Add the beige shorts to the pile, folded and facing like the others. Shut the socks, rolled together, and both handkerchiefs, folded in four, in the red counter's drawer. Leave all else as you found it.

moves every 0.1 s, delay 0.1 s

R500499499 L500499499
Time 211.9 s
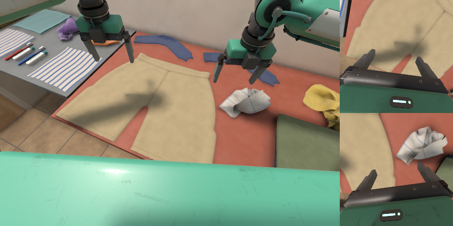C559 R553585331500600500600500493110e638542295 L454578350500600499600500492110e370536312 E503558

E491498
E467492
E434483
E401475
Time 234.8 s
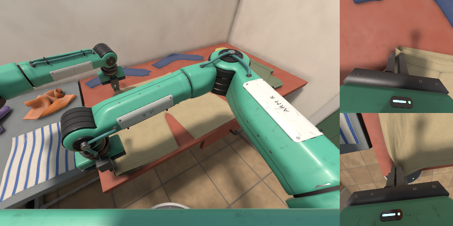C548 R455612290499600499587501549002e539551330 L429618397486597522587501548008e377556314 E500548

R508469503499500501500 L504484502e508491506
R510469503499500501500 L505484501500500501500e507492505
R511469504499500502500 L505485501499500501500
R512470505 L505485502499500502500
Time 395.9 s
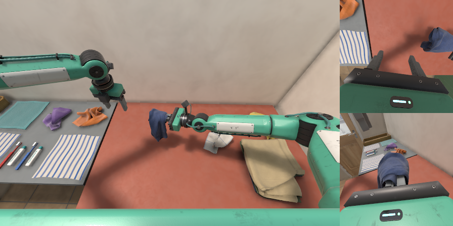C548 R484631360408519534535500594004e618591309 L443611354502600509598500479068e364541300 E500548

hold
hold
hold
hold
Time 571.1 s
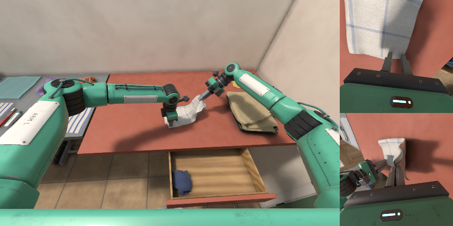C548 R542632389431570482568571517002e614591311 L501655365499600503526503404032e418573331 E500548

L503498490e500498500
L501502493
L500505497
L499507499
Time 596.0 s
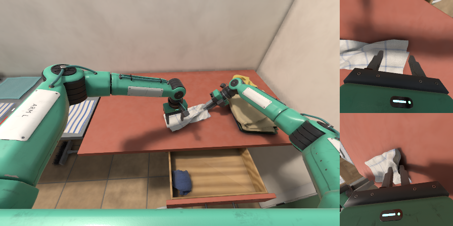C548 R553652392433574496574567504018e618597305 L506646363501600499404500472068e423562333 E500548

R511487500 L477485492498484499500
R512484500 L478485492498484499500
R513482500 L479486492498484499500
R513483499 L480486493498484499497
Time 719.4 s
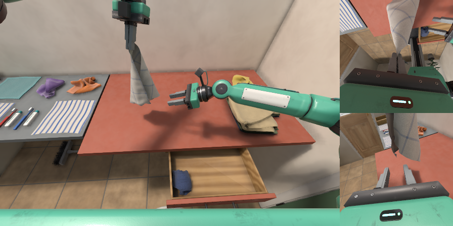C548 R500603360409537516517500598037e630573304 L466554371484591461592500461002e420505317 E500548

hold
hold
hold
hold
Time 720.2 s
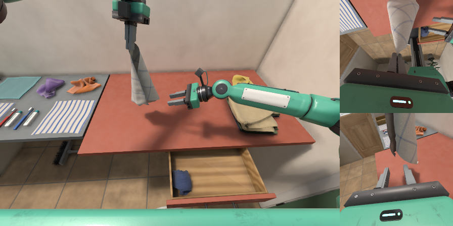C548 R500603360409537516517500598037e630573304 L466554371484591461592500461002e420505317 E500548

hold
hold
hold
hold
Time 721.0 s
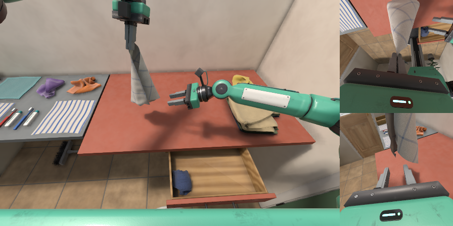C548 R500603360409537516517500598037e630573304 L466554371484591461592500461002e420505317 E500548

hold
hold
hold
hold
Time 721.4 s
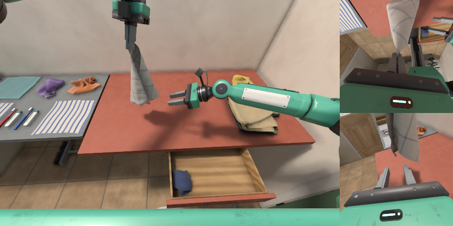C548 R500603360409537516517500598037e630573304 L466554371484591461592500461002e420505317 E500548

hold
hold
R497500500500499501500
R493502500500498502500
R489504501501497503500
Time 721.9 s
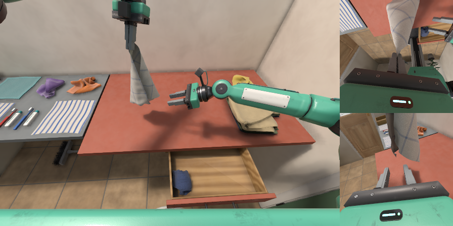C548 R500603360408537516517501599037e630574304 L466554372484591461592500461002e420505317 E500548

R487504502501496503497
R484505502500495504500
R480505502500494506500
R478506501501494507500
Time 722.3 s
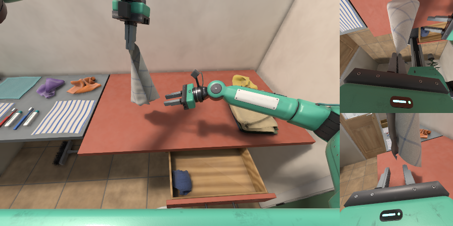C548 R494605361406532510511501599034e625583306 L466554372484591461592500461002e420505317 E500548

R478505500501494506500e477526507
R478505499501495505500e478521507
R478504499500496505500e477520506
R477505498500497503500e478514507
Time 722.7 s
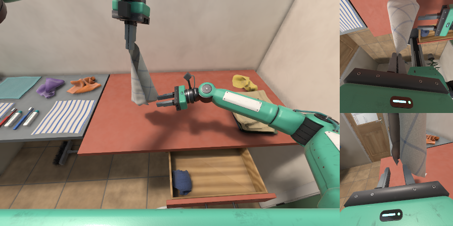C548 R485607362403523502502500600034e616594309 L466553371484591461592500461002e420505317 E500548

R478504499
R480503499
R484502499
R487501498
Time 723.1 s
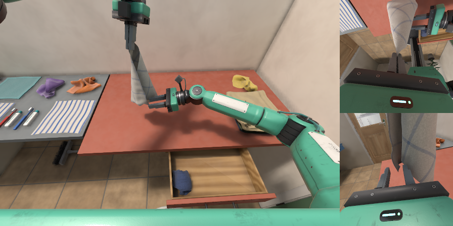C548 R476610362402521499499500600034e609598312 L466554371484591461592500461002e420505317 E500548

R491501498
R495500499
hold
hold
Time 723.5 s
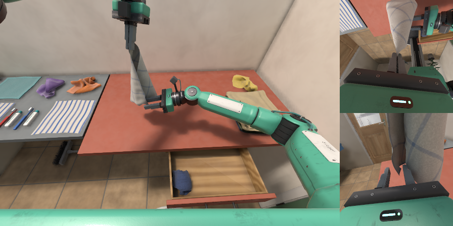C548 R472611362402521499499500600034e605598313 L466554371484591461592500461002e420505317 E500548

hold
hold
hold
R501499498
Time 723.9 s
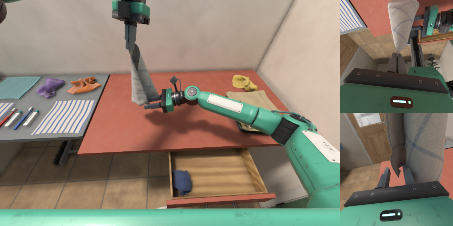C548 R472611362402521499499500600034e605598313 L466554371484591461592500461002e420505317 E500548

hold
hold
hold
hold
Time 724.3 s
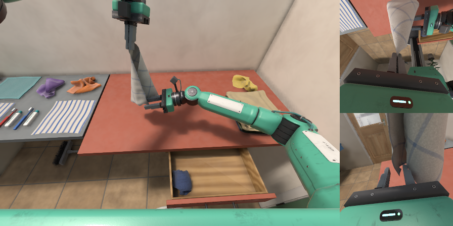C548 R472611362402521499499500600034e606598313 L466554371484591461592500461002e420505317 E500548

hold
R498499499500500500490
R496500499500500500482
R495500499
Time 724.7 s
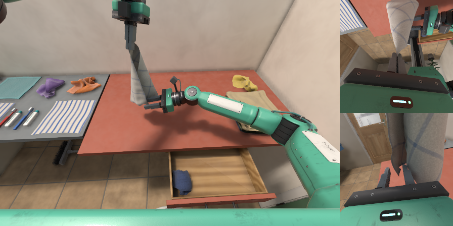C548 R472611362402521499499500600022e605598313 L466554371484591461592500461002e420505317 E500548

R495500499
R496500498
hold
hold
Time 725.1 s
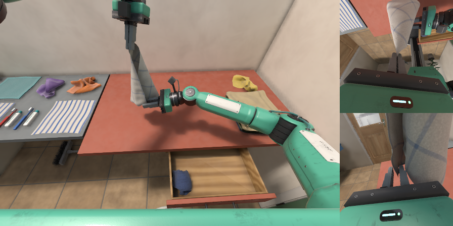C548 R470611362402521499499500600016e604599314 L466554371484591461592500461002e420505317 E500548

R500499499500500500484
hold
hold
hold
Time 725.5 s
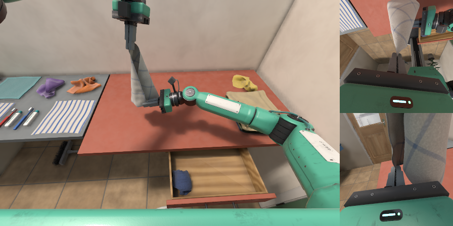C548 R470611362402521499499500600002e604599314 L466554371484591461592500461002e420505317 E500548

hold
hold
hold
hold
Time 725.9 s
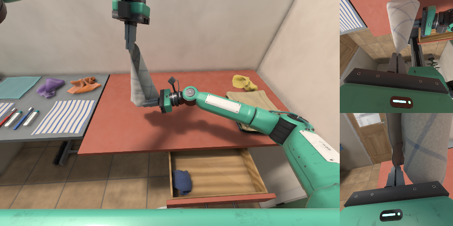C548 R470611362402521499499500600002e604599314 L466554371484591461592500461002e420505317 E500548

hold
hold
hold
hold
R501498498500500498500 L500499498500498500500
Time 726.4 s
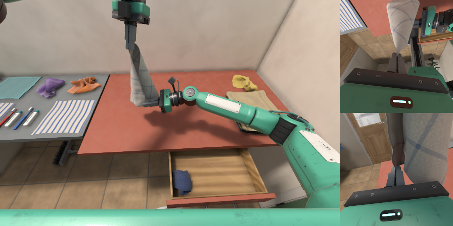C548 R470611362402521499499500600002e604599314 L466554371484591461592500461002e420505317 E500548

R503497497500500496500 L500499498500497500500
R505497495501500493500 L499500498500495500500
R506496493501500491500e508468509 L499500498500493500500
R508495491500501489500 L498501497500491500500
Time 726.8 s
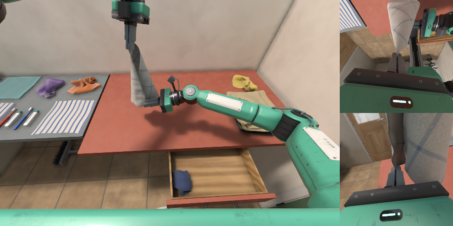C548 R471611361404526500500500600002e606593315 L466554371485591461594500465002e419505317 E500548

R510495490500501487500 L498502496500490500500
R510495488500501486500 L497503495500489500500
R510495487500501486500 L497504495500488500500
R511495486500502486500 L497504494500488499500e493500498
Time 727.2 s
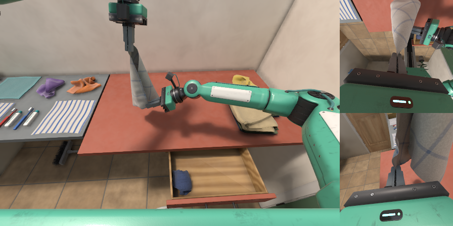C548 R475609357410543501501500600002e610574319 L465555370491591459598500479002e416505316 E500548

R511495486500502486500e497448504 L497504494500489499500e498499499
R511494485500502486500 L496505494500489500500e491502498
R511493484499503486500 L496506494500488500500
R510493484499504486500 L495506493500487500500e484507500
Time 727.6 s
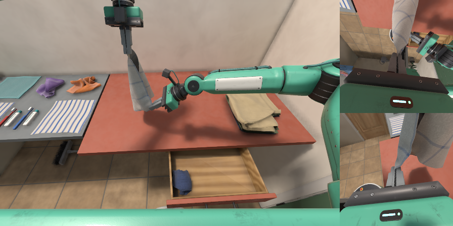C548 R480607351421561504504500600002e609550320 L464557369498590457600500496002e412504314 E500548

R510494483499504486500 L495507492500487500500e482511500
R511493483499504487500 L494507492500487499500e482509499
R511493482498505487500 L494508492500487499500e484506498
R511492482498505487500 L495508492500487500500e482508497
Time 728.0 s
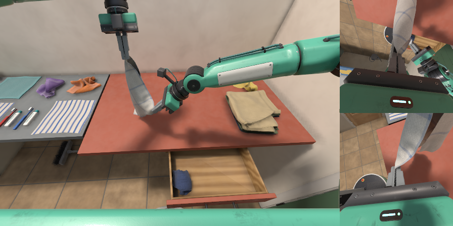C548 R485605344435575507510500599002e605530318 L462561366507590458599500515002e404507313 E500548

R511492482498506487500 L495508491500487500500e480513498
R511490482498507488500 L494509491500487500500
R510490481498507488500 L493510490500486500500
R510489480498507489500 L494510490500486500500e480509494
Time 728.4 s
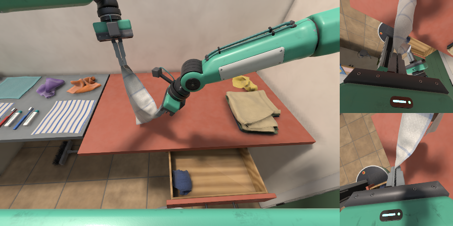C548 R490602337451587510520500598002e599514314 L459565363515590460594500534002e394510311 E500548

R510488481497508489500 L494510490500486500500e478514495
R509487481497509490500 L493511490500486499500
R507487482497509491500 L493511490500487499500
R507486482497510492500 L493512489500486500500e480511490
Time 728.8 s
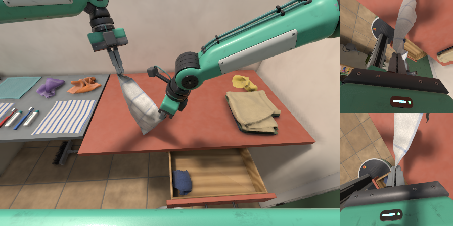C548 R494597329467594511531500595002e593502310 L456570359523590464585500553002e384514307 E500548

R506484483496510492500 L494512489500486500500e479516491
R506483483496511493500 L493512488500486500500e479515490
R504483484497511494500 L492512489500487500500e483508489
R503484486498510496500 L494511490499488500500
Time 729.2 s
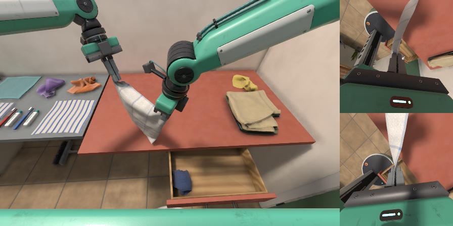C548 R496591322480597510546500589002e589493304 L453576355530590469572500569002e375519302 E500548

R502486489498508498500 L495509491500490500500
R501489492499506499500 L497506493500492500500
R501492495499505499500 L498504495500495500500
R501496497 L499502497
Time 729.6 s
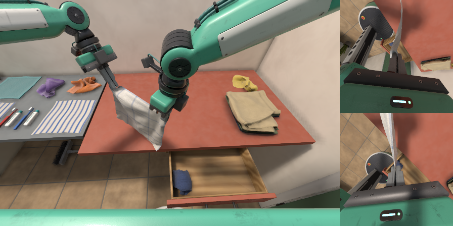C548 R497585318485598510556500583002e587488300 L450580351535590474560500580002e369521297 E500548

R501498498500501500500 L500500499500499500500
hold
hold
hold
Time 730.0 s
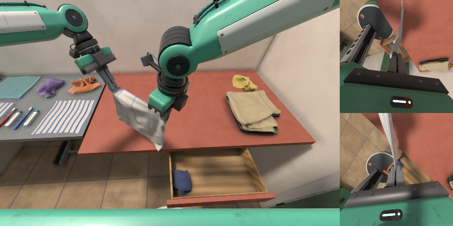C548 R497584317486599510559500581002e587487299 L450581351536590474559500581002e368521296 E500548

hold
L502499499
R502500499
hold
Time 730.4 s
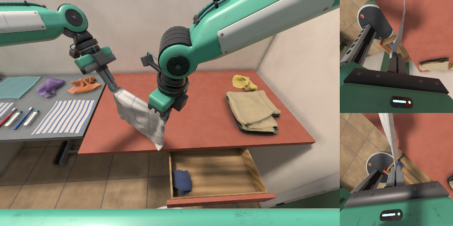C548 R497584317486599510558500581002e587487299 L450581351536590474559500581002e368521296 E500548

hold
hold
hold
hold
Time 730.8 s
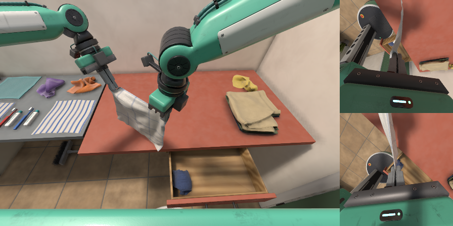C548 R497584317486599510558500581002e587488299 L450581351536590474559500581002e368521296 E500548

hold
hold
hold
hold
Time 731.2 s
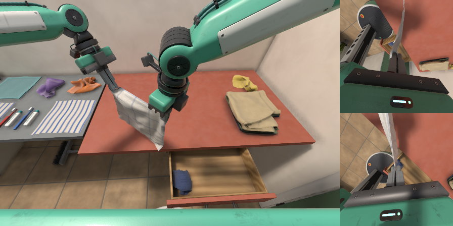C548 R497584317486599510558500581002e587488299 L450581351536590474559500581002e368521296 E500548

hold
B501503494
B503507485
B505511474
B508515464
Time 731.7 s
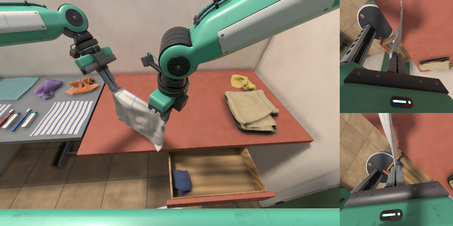C548 R497584317486598510558500581002e587488300 L450581351536590474559500581002e368521297 E500548

B510519455
B511523447
B513526439
B515529433
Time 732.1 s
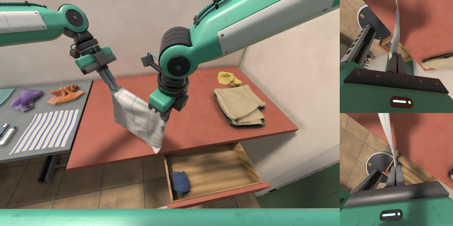C548 R497584317486599510558500581002e587488300 L450581351536590474559500581002e368521297 E500548

B516531427
B517532423
B518533420
B518533421
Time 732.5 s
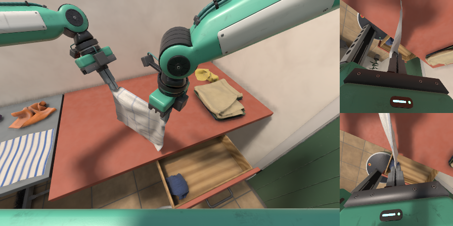C548 R497584318486599510558500581002e587488300 L450581351536590474559500581002e369521297 E500548

B518533420
B518533421
B517532425
B515529430
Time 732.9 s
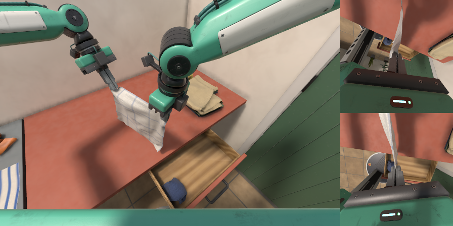C548 R497584317486599510558500581002e587488300 L450581351536590474559500581002e369521297 E500548

B514527435
B513525441
B511521450
B508517458
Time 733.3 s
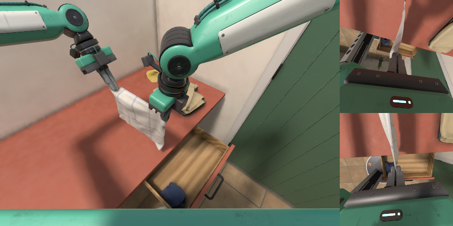C548 R497584317486599510558500581002e587488299 L450581351536590474559500581002e369521296 E500548

B506514467
B505510478
B503505488
hold
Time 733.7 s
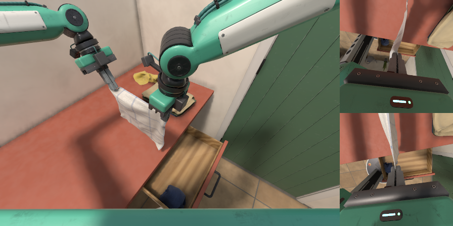C548 R497584317486599510558500581002e587487299 L450581351536590474559500581002e369521297 E500548

hold
hold
hold
hold
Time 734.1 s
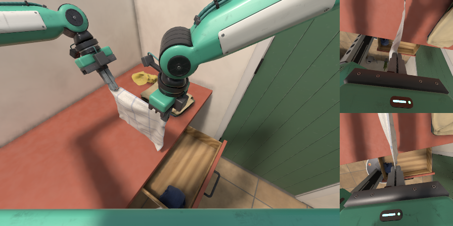C548 R497584317486598510558500581002e587488299 L450581351536590474559500581002e368521296 E500548

hold
hold
hold
hold
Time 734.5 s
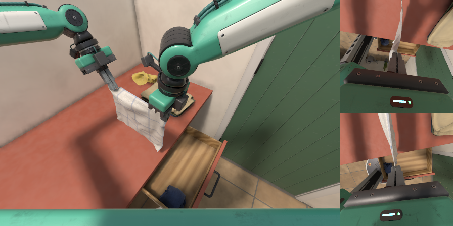C548 R497584317486599510558500581002e587488299 L450581351536590474558500581002e368521296 E500548

hold
hold
hold
hold
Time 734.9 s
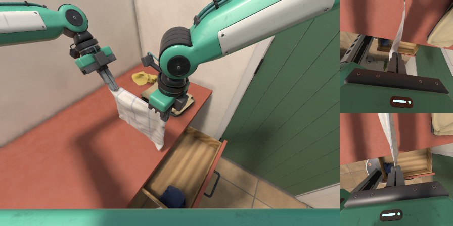C548 R497584317486599510558500581002e587488299 L450581351536590474558500581002e368521296 E500548

hold
hold
hold
hold
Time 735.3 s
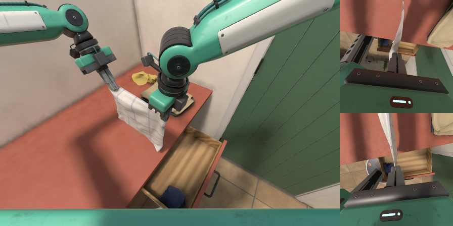C548 R497584317486599510558500581002e587488299 L450581351536590474559500581002e368521296 E500548

hold
R501500499 L501502498
R500501499 L500506498499500499500
R500502499500499500500 L499511498499499498500
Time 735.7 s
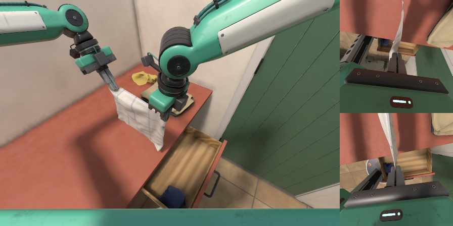C548 R497584317486599510558500581002e587488299 L450581351536590474559500581002e368521296 E500548

R499503499 L499515498499499498500
R499504499500499500500 L499516497498499498500
R499504499 L499515497498499498500
R500503499 L499512498499499498500
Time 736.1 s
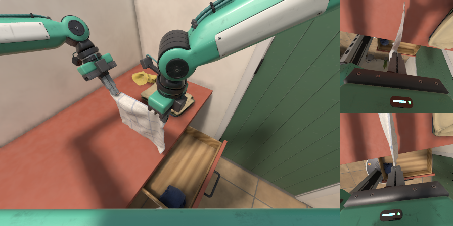C548 R496586317486599510557500582002e586488301 L449586350538588473558500582002e367525297 E500548

L499509498
R501500499
L501500499500500500500
hold
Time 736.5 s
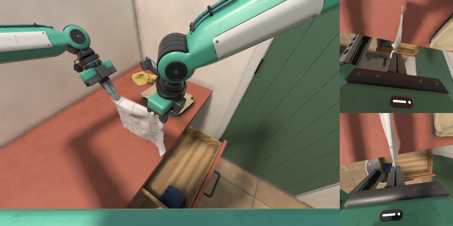C548 R496587317486599510557500582002e585489301 L449592350541587472557500582002e365528297 E500548

hold
hold
hold
hold
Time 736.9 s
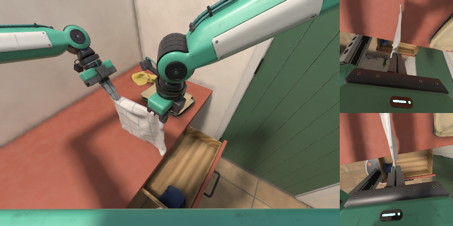C548 R496587318486599510557500582002e585489301 L449592350541587472557500582002e365528297 E500548

hold
hold
hold
hold
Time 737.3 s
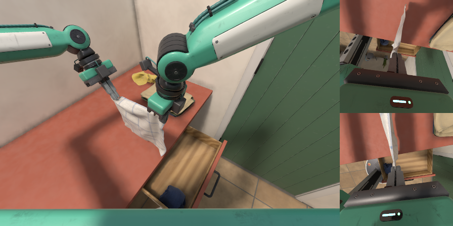C548 R496587318486599510557500582002e585489301 L449592350541587472557500582002e365528297 E500548

hold
hold
hold
hold
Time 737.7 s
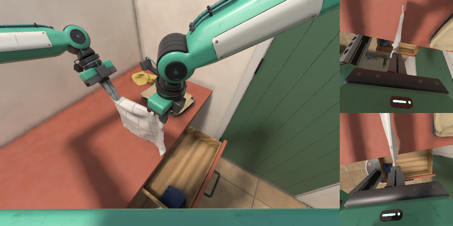C548 R496587318486599510557500582002e585489301 L449592350541587472557500582002e365528297 E500548

hold
hold
hold
R502503499 L502503499
R503508500 L503507500
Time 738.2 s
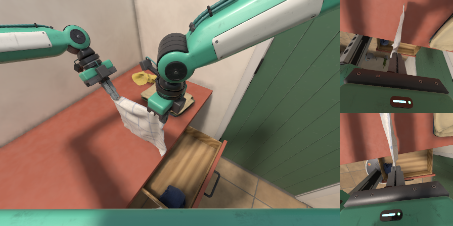C548 R496587318486599510557500582002e585489301 L449592350541587472557500582002e365528297 E500548

R504512501 L504512502e505502507
R506515503 L505515504e507503509
R508518507499499501500 L507517507499500501500e511505514
R510519511498500502500 L509518511498500502500e515505518
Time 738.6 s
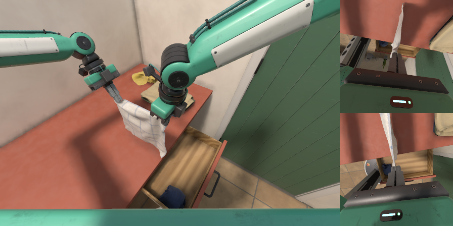C548 R497593319486599509557500582002e585490303 L450598352541587471557500582002e367529299 E500548

R512518515498500502500 L512518515498500502500e519507522
R514517516497500502500 L513517516498500502500e518513522
R513516516 L513515516498500502500e517519522
R513515517498500502500 L512514516498500502500
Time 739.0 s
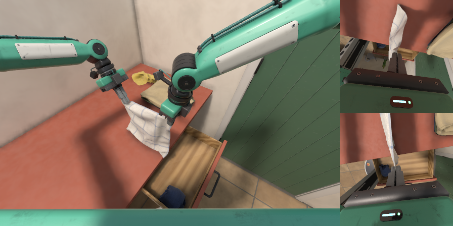C548 R502601326483598505556506582002e589498308 L455606358538587468557505582002e374532307 E500548

R513514516498500502500 L512514516498500501500
R514514517498501502500 L513514516498500501500
R514514517498501501500e511518507 L514513517498500502500
R514513518497500501500e511518506 L513513517498500502500
